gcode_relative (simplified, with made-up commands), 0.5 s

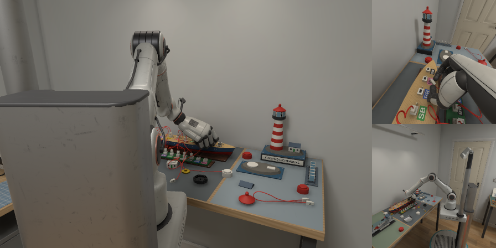R 717 -150 58, 41 -24 -88, -44 -90 4, 6, tips 25 47 154, 25 86 157, 9 62 100, -14 59 88, -31 57 78. Base. Camera -491 -192 534, 95 11 -29, 11 -99 -2

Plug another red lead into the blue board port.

G91 G1 X0.6 Y-0.3 Z-1.9 A1.4 B-1.4 C-3.6 S5.7
M100 (middle) -0.9 -0.8 3.3
M100 (ring) 0.1 -2.4 3.8
M100 (little) 0.1 -0.3 2.9
